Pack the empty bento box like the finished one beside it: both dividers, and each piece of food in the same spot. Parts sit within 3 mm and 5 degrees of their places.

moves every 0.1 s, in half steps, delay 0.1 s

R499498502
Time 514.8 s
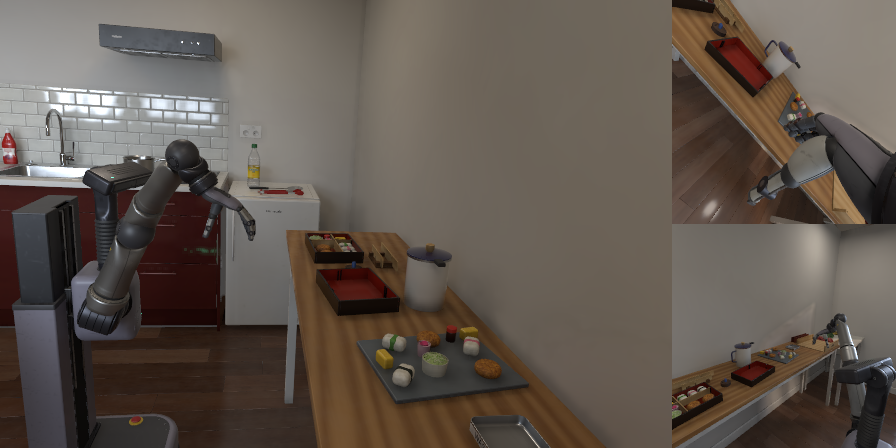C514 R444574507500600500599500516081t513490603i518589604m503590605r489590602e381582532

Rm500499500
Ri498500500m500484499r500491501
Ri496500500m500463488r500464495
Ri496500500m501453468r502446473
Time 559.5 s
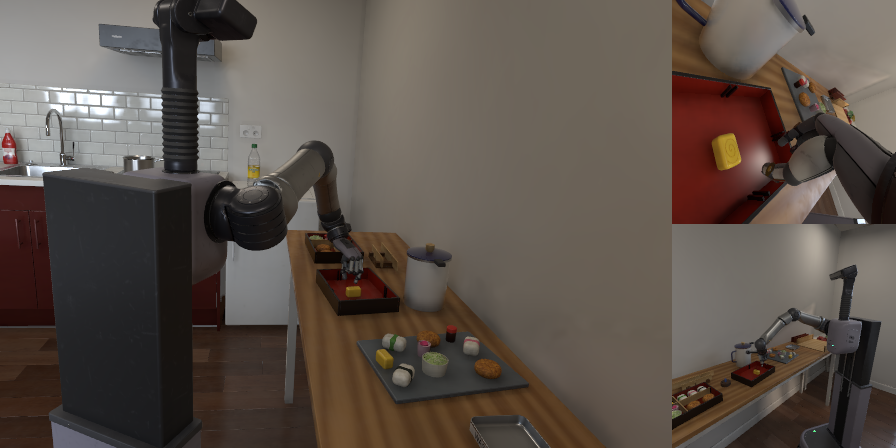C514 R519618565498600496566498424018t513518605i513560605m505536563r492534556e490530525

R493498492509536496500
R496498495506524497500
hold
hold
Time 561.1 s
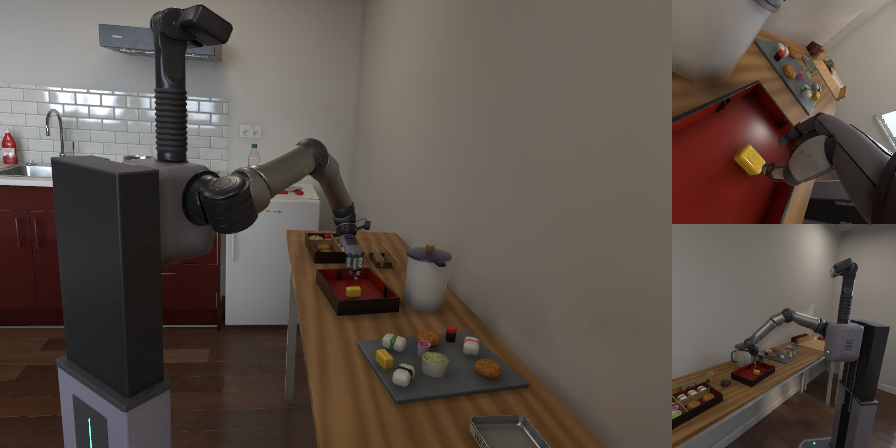C514 R522618576500600500529500404018t513518605i513560605m505536563r492534556e486530543

hold
hold
hold
hold
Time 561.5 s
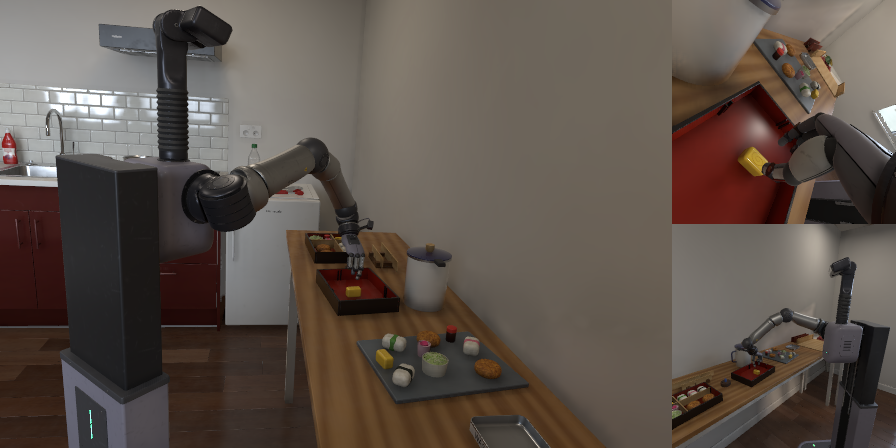C514 R523617575500600501528501404018t513518605i513560605m505536563r492534556e487530544

hold
hold
hold
hold
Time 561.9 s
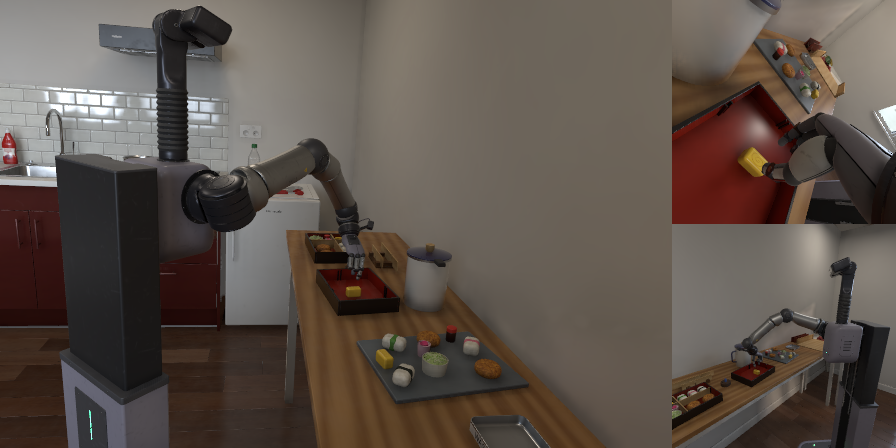C514 R523618575500600500528500404018t513518605i513560605m505536563r492534556e487530544

R496506500
R495514501e508512498
R495530501e514526499
R497538501
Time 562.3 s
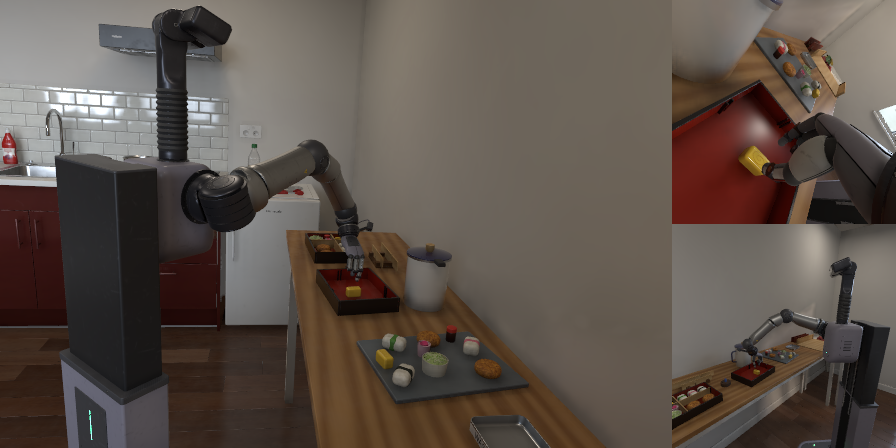C514 R523620576500600500528500404018t513518605i513560605m505536563r492534556e488532544

R497542501
R497538501
R496530500
R496522500
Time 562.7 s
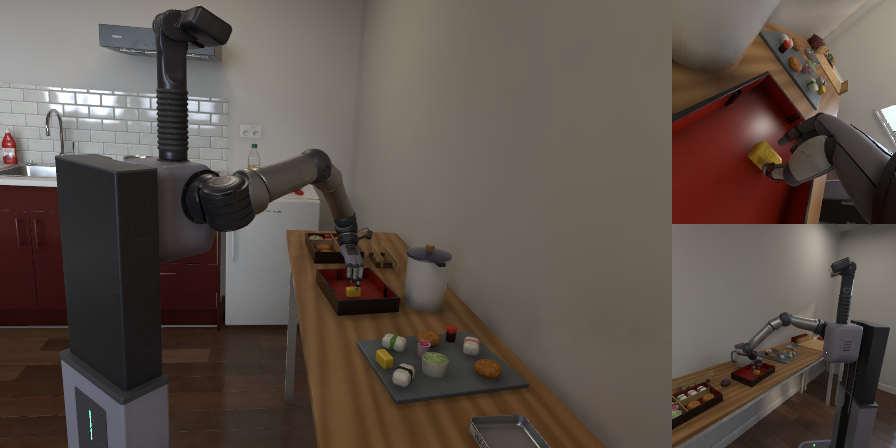C514 R522627576500600500528500404018t513518605i513560605m505536563r492534556e489538545

R497512501
R497508501
hold
R498500499
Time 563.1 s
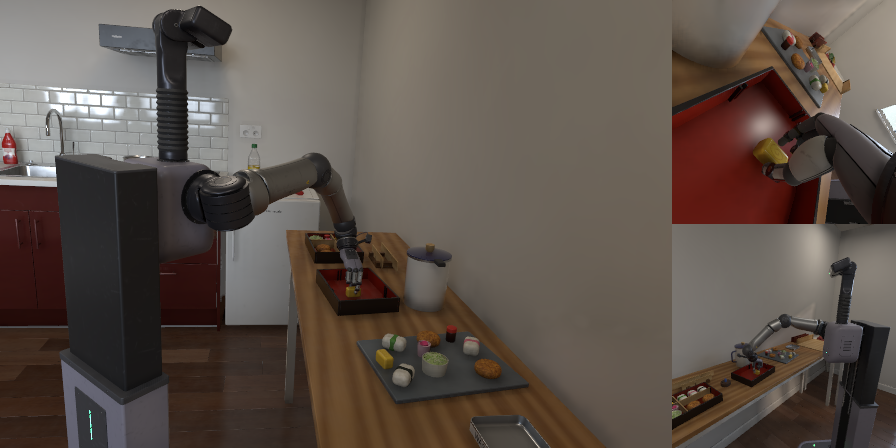C514 R522629576500600500528500404018t513518605i513560605m505536563r492534556e489539545

hold
Rt500507499i500496500
hold
Ri500496500
Rt500504500i500496500
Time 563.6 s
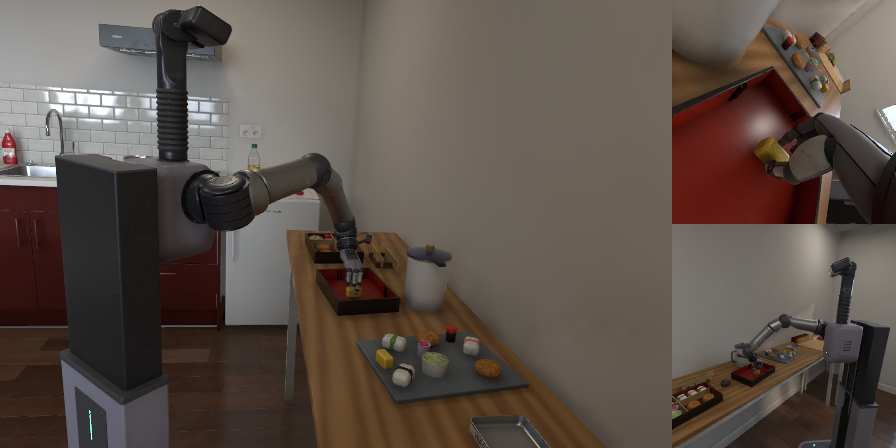C514 R522629576500600500528500404011t513523604i513558605m505536563r492534556e489539545

Rt500501500i500497500m500500499
Rt500502499i500497499m500500498r500500498
Rt500504499i500495499m500500497
Rt500505499r500500497
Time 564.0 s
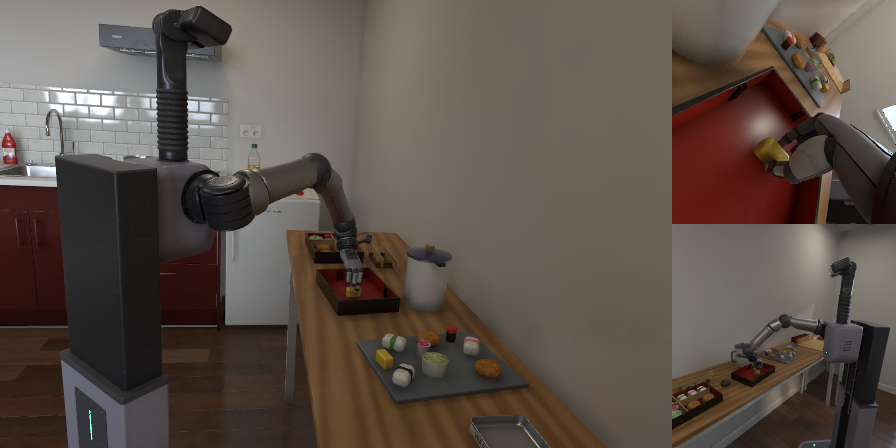C514 R522629576500600500528500404011t513523604i513556605m505536561r492534554e489539545

Rm500500498
Rr500501498
Rm500500499
hold
R497490501
R497478501
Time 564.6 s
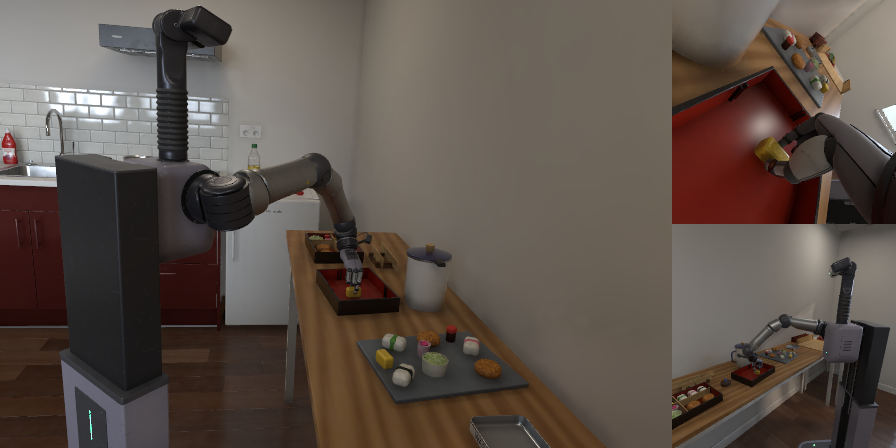C514 R522629576500600500528500404010t512523604i512556605m505536559r492535552e489539545

R498458499
R497440498
R493428489
R484428468
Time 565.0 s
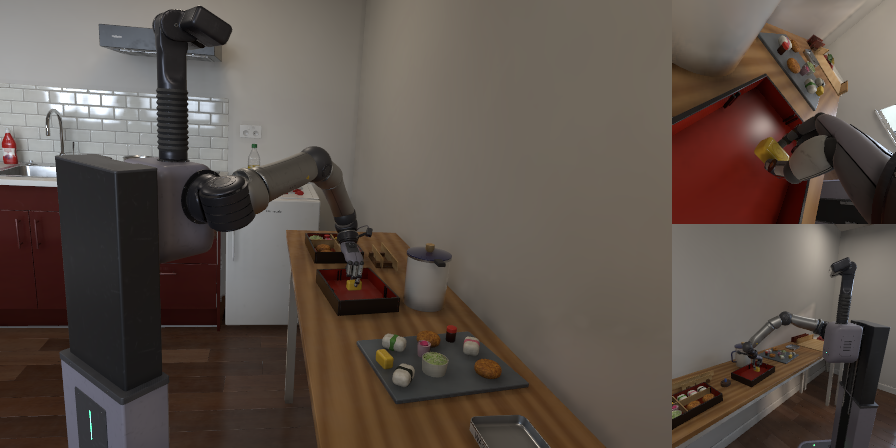C514 R522620576500600500528500404010t512523604i512556605m505536559r492535552e489532543

R475444447
R467468433e492426466
R467492433
R474508446498500499500
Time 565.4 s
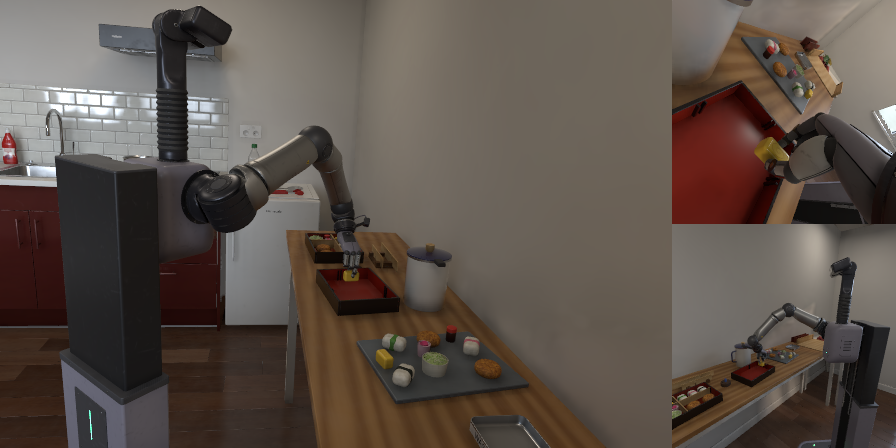C514 R518614566500600501528501404010t512523604i512556605m505536559r492535552e488520538

R483512465
R491508483
hold
hold
